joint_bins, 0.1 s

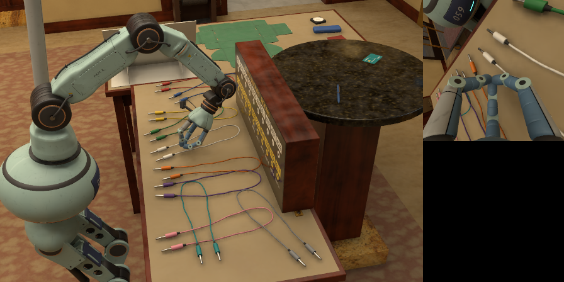R joints -9 46 87 -9 81 -6, 385 32 43, -62 -23 -75, 70 25 -67, 0, tips 0 -12 142, 6 1 142, -6 1 141. Torso joints 278. Base. Camera 280 -1403 1085, 11 80 -58, 98 -17 -4

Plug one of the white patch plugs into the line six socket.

128 128 128 128 128 128 3 128 117 136 146 139 140 110 139 140 128 128 128 128
